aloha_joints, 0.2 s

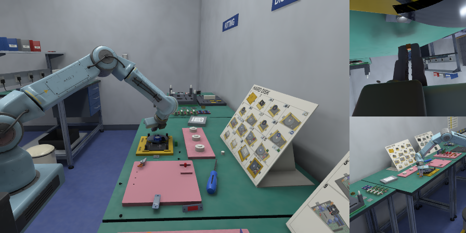R joints 38 59 -29 82 49 83 23, 509 -425 851, 53 35 -77, -55 83 0, 5. Torso joints 503. Base. Camera -508 -496 1219, 96 -3 -29, -3 -100 0
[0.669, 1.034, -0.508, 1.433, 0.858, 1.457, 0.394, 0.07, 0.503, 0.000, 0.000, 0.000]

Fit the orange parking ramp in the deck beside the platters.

[0.621, 0.999, -0.551, 1.428, 0.812, 1.449, 0.468, 0.00, 0.503, 0.000, 0.000, 0.000]
